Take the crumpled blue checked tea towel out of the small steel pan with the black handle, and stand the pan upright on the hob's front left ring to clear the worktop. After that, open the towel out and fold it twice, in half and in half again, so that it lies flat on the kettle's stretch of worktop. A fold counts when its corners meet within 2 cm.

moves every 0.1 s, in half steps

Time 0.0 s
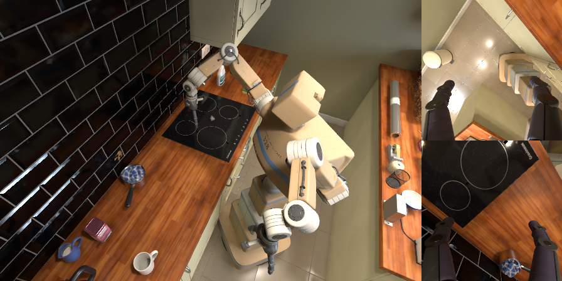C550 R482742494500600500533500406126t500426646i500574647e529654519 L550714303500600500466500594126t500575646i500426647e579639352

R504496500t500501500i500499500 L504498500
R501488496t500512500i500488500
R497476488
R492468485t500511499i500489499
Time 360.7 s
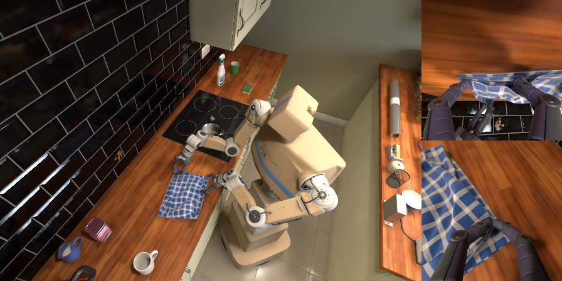C550 R457803436452579461437500577000t500494647i500508648e543776465 L501809419434572520473502404072t500545646i500457647e563755347

R509492523
R507496523e492494497
R507500523
R507502523
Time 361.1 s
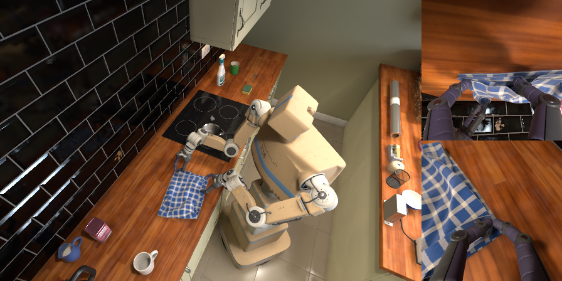C550 R458803441452579461437500577000t500494647i500508648e542775463 L501809419434572520473502404072t500545646i500457647e563755347

R506502519
R506504515
R506506513
R506506513
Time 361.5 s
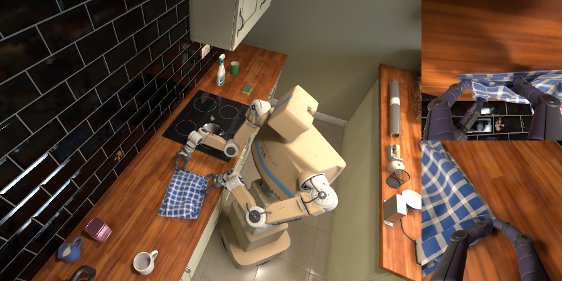C550 R459805444452579461437500577000t500494647i500508648e543775463 L501809419434572520473502404072t500545646i500457647e563755347

R506504513
hold
hold
R504496500
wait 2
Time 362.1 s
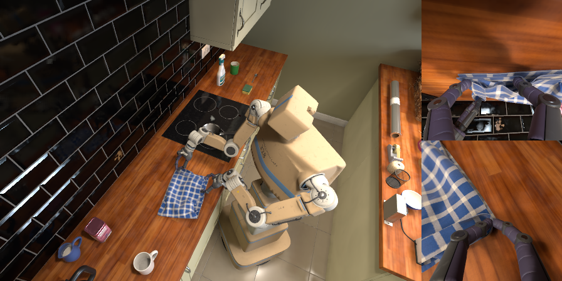C550 R459806446452579461437500577000t500494647i500508648e543775463 L501809419434572520473502404072t500545646i500457647e563755347

hold
hold
R504496501
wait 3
L506490497
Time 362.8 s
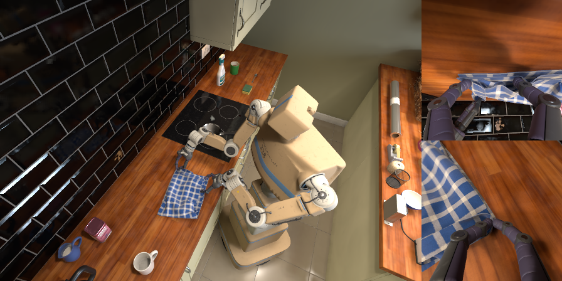C550 R459806446452579461437500577000t500494647i500508648e543775463 L501809419434572520473502404072t500545646i500457647e563755347

L510482499
L517476504
R504494500 L526476511
L530478516498500502500
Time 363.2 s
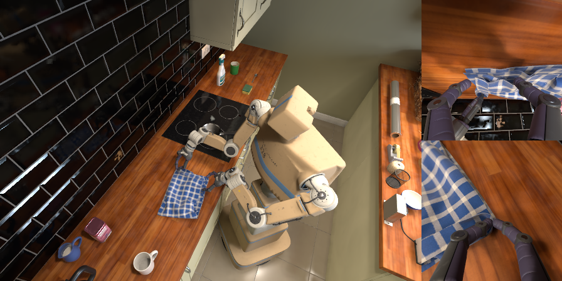C550 R459806446452579461437500577000t500494647i500508648e543775463 L504805420434572520473502404074t500546646i500456647e564756347

L522486513
hold
hold
R502498502
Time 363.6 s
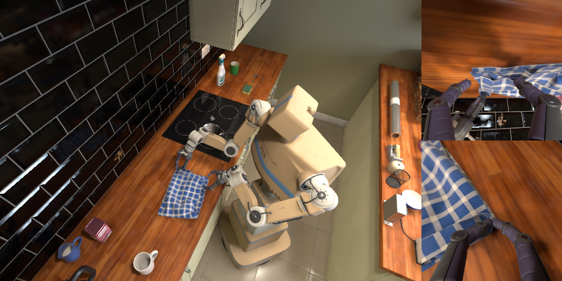C550 R459806446452579461437500577000t500494647i500508648e543775463 L506804422433572520473501404074t500546646i500456647e564757349

R500498504t500510495i500485493
R499498506t500501497i500495496 L504496500
R499496504t500492498i500505498
Rt500491499i500508499
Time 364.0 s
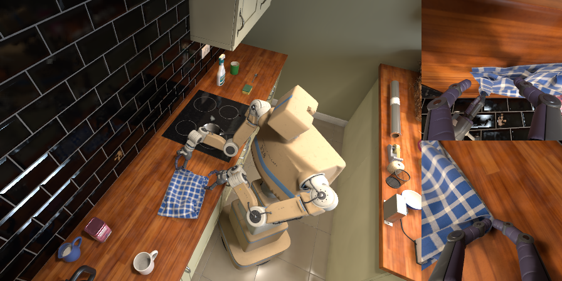C550 R458806447452579461437500577003t500490646i500509646e542775464 L506804422433572520473501404074t500546646i500456647e564757349

Rt500490500i500509500
Rt500495500i500505500
Rt500499500i500502500
hold
hold
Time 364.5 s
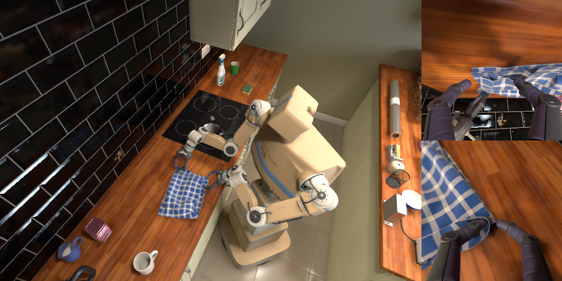C550 R458806447452579461437500577015t500484646i500516646e542775464 L506804422433572520473501404074t500546646i500456647e564757349

Re491502525
Re484504550
R502496502e482506567
Re483502571
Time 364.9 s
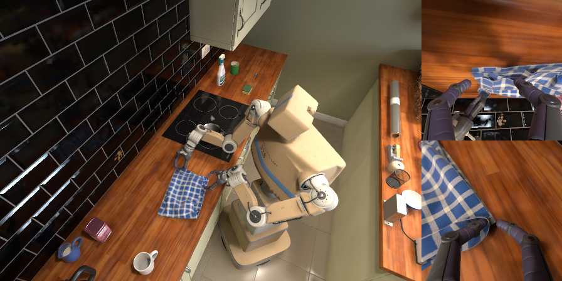C550 R458806447452579462437499578015t500484646i500516646e540776472 L506804422433572520473501404074t500546646i500456647e564757349

Re483500575
Re484496579
Re484490579
Re481482577
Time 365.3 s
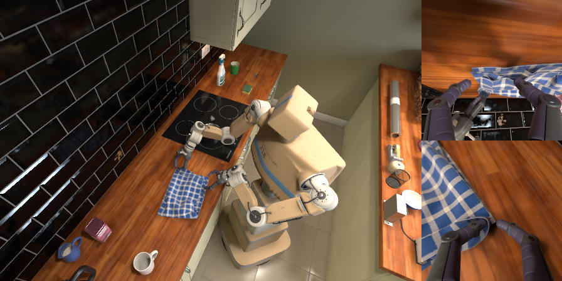C550 R458806447452579462437500578015t500484646i500516646e538776488 L506804422433572520473501404074t500546646i500456647e564757349

Re481476575
Re479470573
Re476464569
Re474460564
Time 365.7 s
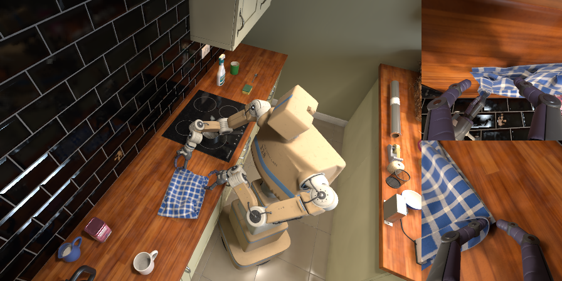C550 R458806447452579462437500578015t500484646i500516646e534770503 L506804422433572520473501404074t500546646i500456647e564757349

Re473454558
R506492499e478456547 L507496495500502500500
R511486505e488470532 L523494487500506502500
R515480508 L538494479502510504500
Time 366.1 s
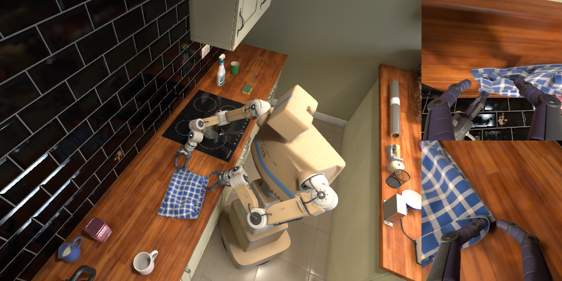C550 R459805448452579461437500578015t500484646i500516646e530762513 L509803420433571522470501405074t500546646i500456647e565757347

R515476508 L545492474502512504500
R515474508 L545492474500512504500
R515476508 L543494476500510502500
R511480509 L536494481500508502500
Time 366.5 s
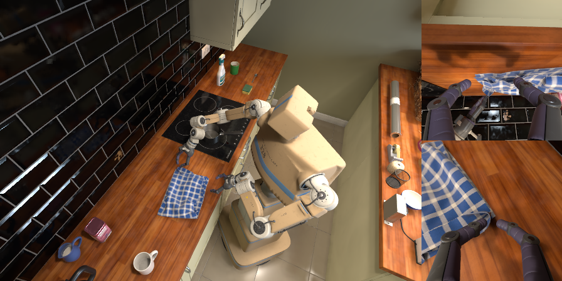C550 R462800450452579461437500577015t500484646i500516646e530760515 L517802415434570527463501407074t500546646i500456647e568759337

R507488505 L521496489
hold
hold
hold
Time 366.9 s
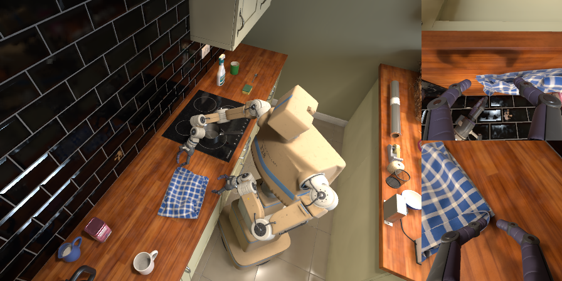C550 R462800450452579461437500577015t500484646i500516646e530760516 L519802415434569528462501408074t500546646i500456647e569759335

hold
hold
R504496498
hold
R504496498
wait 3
R502490498 L504492500
R502478498e499486494 L504480498e508492497
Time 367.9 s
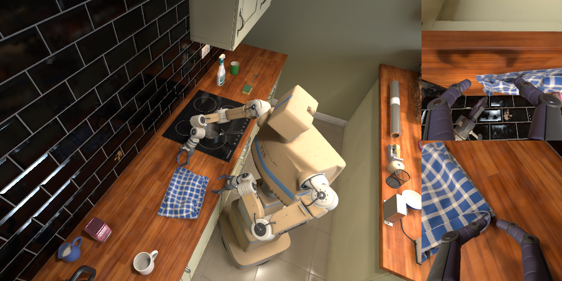C550 R462799450452579461437500577015t500484646i500516646e529760516 L519802415434569528462501408074t500546646i500456647e569759335

R504464500e503472492 L502464498e514478496
R504450500e503460492 L502450500e516470498
R504440500e497454492 L504440500e519474504
R504440498e495454493 L504440500e517474506
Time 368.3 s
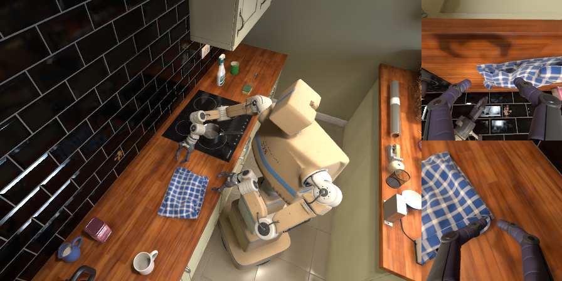C550 R462790450452579461437500577015t500484646i500516646e530752515 L519792415434569528462501408074t500546646i500456647e573755336

R502446498e497456494 L502446500e510468503
R502452500e499458494 L502452500e506462499
R502452500e500458496 L502452498e506458497
R504452500e500458496 L504452498e506460499
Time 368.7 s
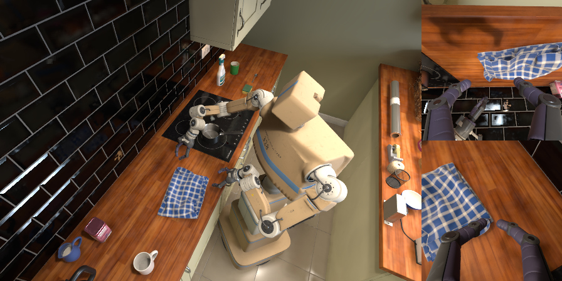C550 R462780450452579461437500577015t500484646i500516646e530743514 L519782415434569528462501408074t500546646i500456647e575748336

R504454500e500458496 L504454500e506462499
R504462500e503464496 L504462500e503460496
R504472498e505472495 L502472498e501460490
R504486498e503488496 Le501478492
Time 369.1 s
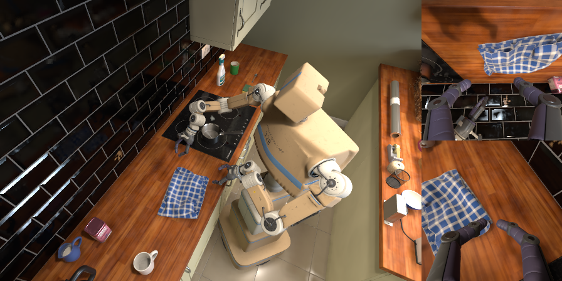C550 R462772450452579461437500577015t500484646i500516646e530735513 L519775415434569528462501408074t500546646i500456647e576740336

hold
hold
L504496500
hold
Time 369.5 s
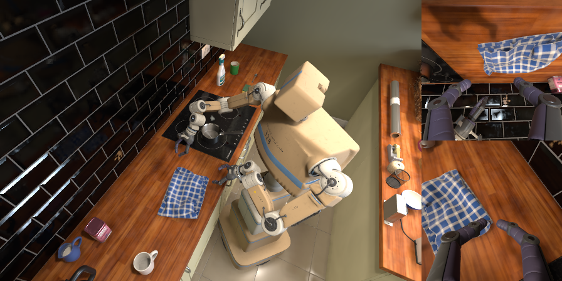C550 R462772450453579461437500577015t500484646i500516646e531735513 L519775415434569528462501408074t500546646i500456647e576739335

R503500496t500505500i500496500
R502518482504496498500
R500534470507492493500t500505500
R497542462507492493500i500496500
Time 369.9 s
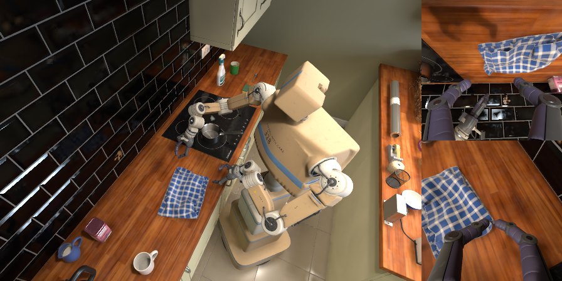C550 R462777447456581462434500575007t500489646i500513646e530736510 L519774415434569528462501408074t500546646i500456647e576739335

R499546460507492493500t500504498i500494498
R501548462509492493500t500501500i500500501
R501546462509490493500t500503499i500496499
R501548462507490493500t500507497i500490495
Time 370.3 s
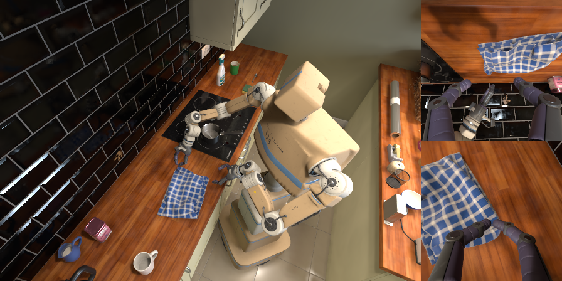C550 R461788439463586464430499571002t500491645i500510646e527737501 L519774415434569528462501408074t500546646i500456647e576739335

R500544466507492493500t500499501i500500501
R501540476505494495500
R502532486i500503502
R503526494
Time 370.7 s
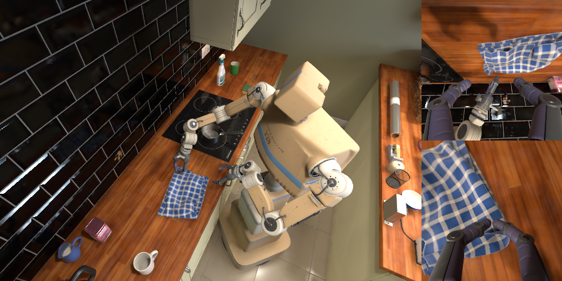C550 R461797434468588465427500568002t500491646i500509647e525737495 L519774414434569528462501408074t500546646i500456647e576739336

R506524497502500500500
R506524499
R504522501500500500500
R505520505
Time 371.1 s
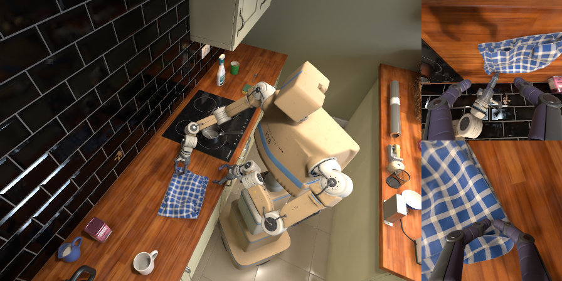C550 R461803434468588466426500568003t500490646i500510647e526738494 L519774415434569528462501408074t500546646i500456647e576739336

R507516509
R510506515
R510500519
R511498521
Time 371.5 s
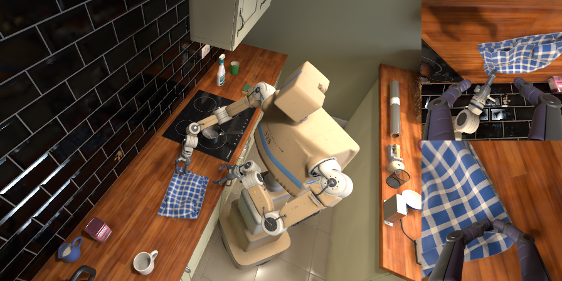C550 R462805437468588466426500568003t500490646i500510647e528739497 L519774415434569528462501408074t500546646i500456647e576739336

R512496519
R514496518
R516496516
R519496508
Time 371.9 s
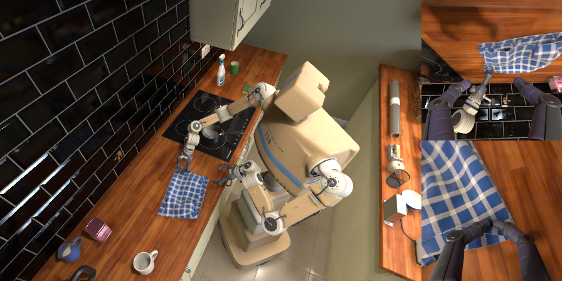C550 R465805441468588466426500568003t500490646i500510647e530740500 L519774415434569528462501408074t500546646i500456647e576739336

R524498501
R526498497
R526496495
R525496493
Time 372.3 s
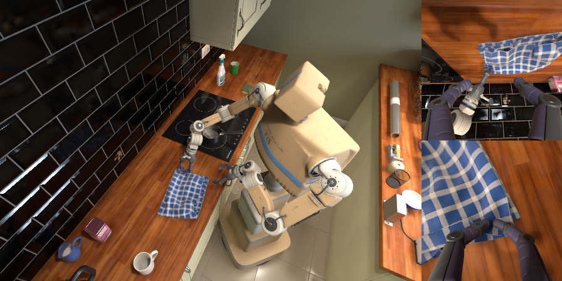C550 R469805441468588466426500568003t500490646i500510647e533742502 L519774415434569528462501408074t500546646i500456647e576739335

R523496493
hold
hold
hold
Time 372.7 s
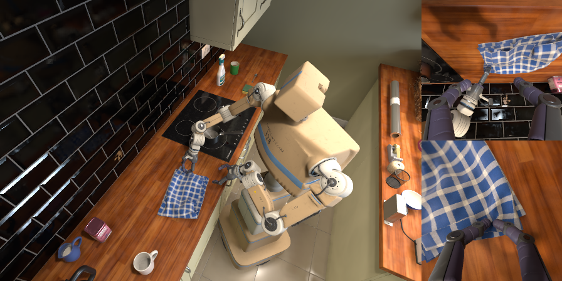C550 R472805440468588466426500568003t500490646i500510647e534743503 L519774415434569528462501408074t500546646i500456647e576739336

hold
R504484500t500498500i500502500
R504470498t500487500i500512500e488490503
R509466495i500512500
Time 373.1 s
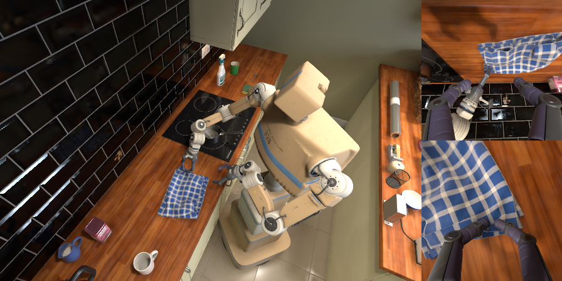C550 R472802440468588466426500568014t500484646i500515647e534742503 L519774415434569528462501408074t500546646i500456647e576740336

R517472490
R524482485
R526490483
R519494488
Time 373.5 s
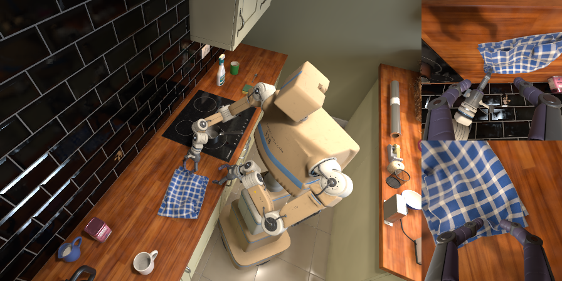C550 R476799437468588466426500568027t500477646i500522647e534742503 L519774415434569528462501408074t500546646i500456647e576740336

R509496495
hold
hold
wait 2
R502506498
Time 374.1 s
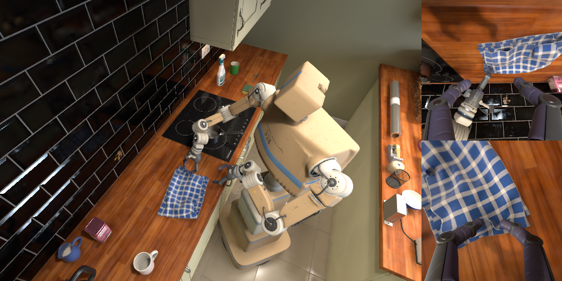C550 R476799437468588466426500568028t500477646i500522647e534743503 L519774415434569528462501408074t500546646i500456647e576740336

R502518498
R504522498
R504520498
R504512498
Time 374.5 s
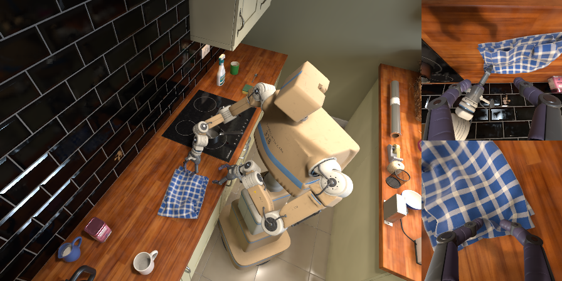C550 R476804436468588466426500568028t500477646i500522647e535744503 L519774415434569528462501408074t500546646i500456647e576740336

hold
hold
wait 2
Rt500506500i500495500
hold
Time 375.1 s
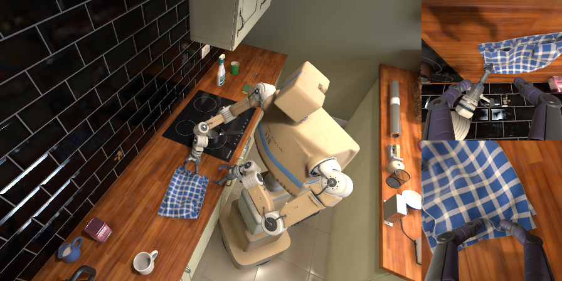C550 R476804436468588466426500568026t500478646i500521647e536744503 L519774415434569528462501408074t500546646i500456647e576740336

Ri500495500
Rt500506500i500495500
Rt500505500i500495500
Rt500505500i500495500
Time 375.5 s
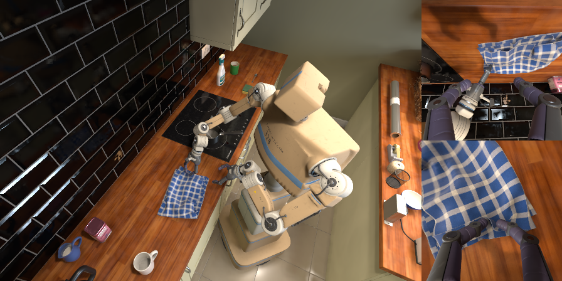C550 R476804436468588466426500568012t500486646i500515647e536744503 L519774415434569528462501408074t500546646i500456647e576740336

Rt500506500i500494500
Rt500505500i500494500
Rt500506500i500494500
Rt500506500i500494500
